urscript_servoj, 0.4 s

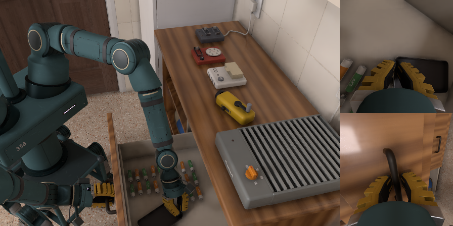R joints 19 67 2 123 130 62 62, 500 -63 100, 66 67 -34, -24 -24 -94, 22. L joints -1 77 -3 77 39 1 115, 685 50 18, 42 -29 -86, -42 -90 10, 2. Torso joints 13. Camera 936 -397 944, -39 62 -68, 85 53 0
servoj([0.3399, 1.1757, 0.0317, 2.1486, 2.2611, 1.0763, 1.0899]) # right
rq_move(192) # right
servoj([-0.0102, 1.3515, -0.0436, 1.3408, 0.6731, 0.0188, 1.9991]) # left
rq_move(248) # left
set_torso([0.013])

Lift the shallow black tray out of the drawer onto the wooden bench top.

servoj([0.3394, 1.1746, 0.0322, 2.1496, 2.2621, 1.0764, 1.0894]) # right
rq_move(197) # right
servoj([-0.0192, 1.3205, -0.0475, 1.3716, 0.6811, 0.0257, 2.0013]) # left
rq_move(255) # left
